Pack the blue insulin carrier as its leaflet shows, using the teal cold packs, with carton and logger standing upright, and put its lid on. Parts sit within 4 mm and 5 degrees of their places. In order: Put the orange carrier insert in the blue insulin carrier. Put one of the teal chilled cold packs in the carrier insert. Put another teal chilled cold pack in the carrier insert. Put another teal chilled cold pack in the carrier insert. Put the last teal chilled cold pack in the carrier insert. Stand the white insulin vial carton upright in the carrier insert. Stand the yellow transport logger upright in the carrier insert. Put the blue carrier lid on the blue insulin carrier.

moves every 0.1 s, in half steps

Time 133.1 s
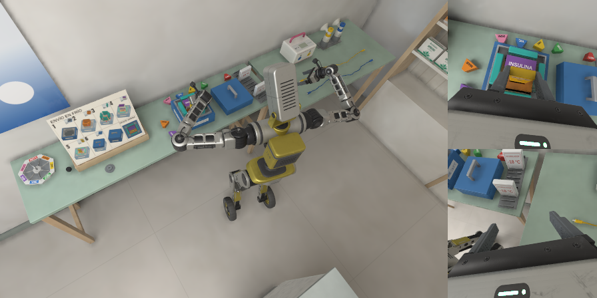C561 R654822562442574534551500586107e719813487 L481830517467575558587500549049e470799420

L500548500
L500548500
L500548498
L502548498
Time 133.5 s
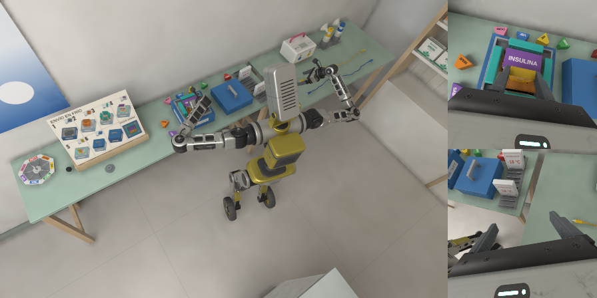C561 R654822562442574534551500586107e719813487 L481841517467575558587500549049e471801419

L502548500
L500546502
L500542500
L500530500
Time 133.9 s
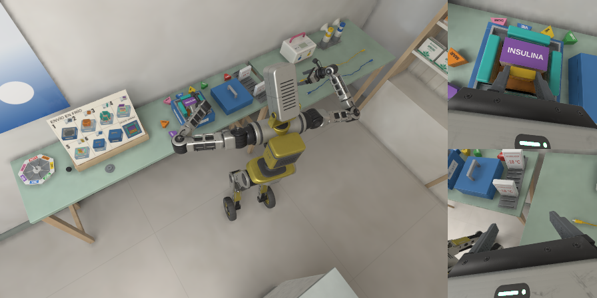C561 R654822562442574534551500586107e719813487 L482850517467575558587500549049e471803419

L500518500
L500508500
hold
hold
L500500498500500500513
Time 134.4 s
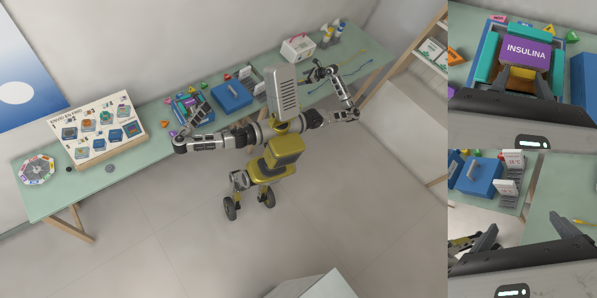C561 R654822562442574534551500586107e719813487 L482852517467575558587500549049e471804420

hold
L500500500
hold
L500488500
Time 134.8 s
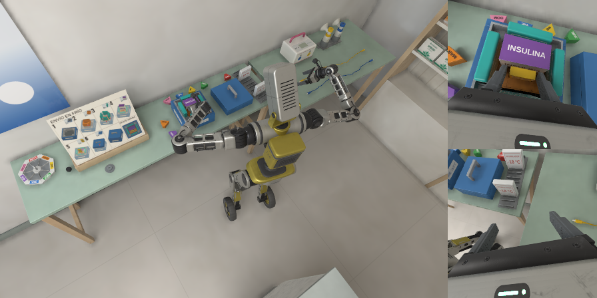C561 R654822562442574534551500586107e719813487 L482852517467575558587500549062e471804420

L500468500
L503450504
L510442508500502500500
L524452518500512500500
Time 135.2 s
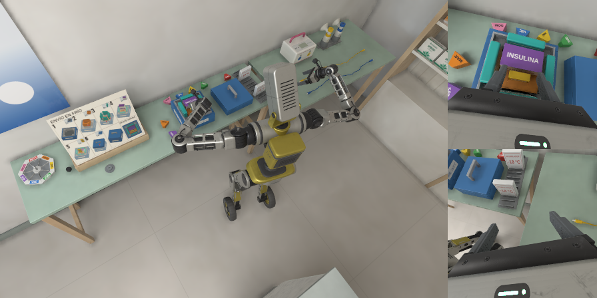C561 R654822562442574534551500586107e719813487 L482842518468575558587500548062e471802420

L540470529500524500500
L547484536500532500540
L547496536500536500540
L547500534500538500540
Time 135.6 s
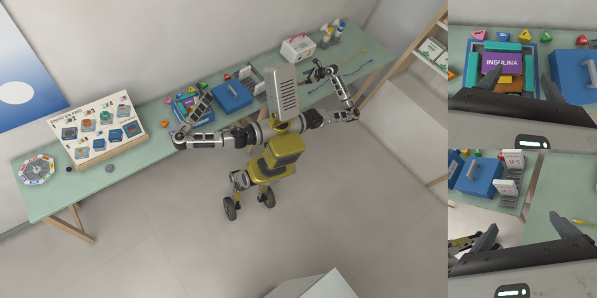C561 R654822562442574534551500586107e719813487 L492838525481575564596500528095e470803425

L547502532500538500515
L545504532500538500500
L544504530500538500500
L544504530500536500500
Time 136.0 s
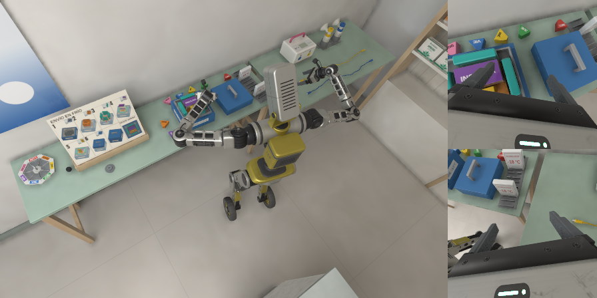C561 R654822562442574534551500586107e719813487 L502839532500575566600501499110e471805431

L546504530498536498500
L546504530498536498500e502502534
L546504528500536500500
L546504528500538500500
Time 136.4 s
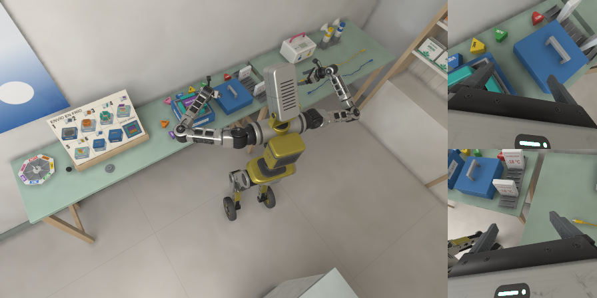C561 R654822562442574534551500586107e719813487 L511840538516576563597500475110e471807439

L546506526500538500500
L544504528500536500500
L544504528500536500500
L544504527500538500500
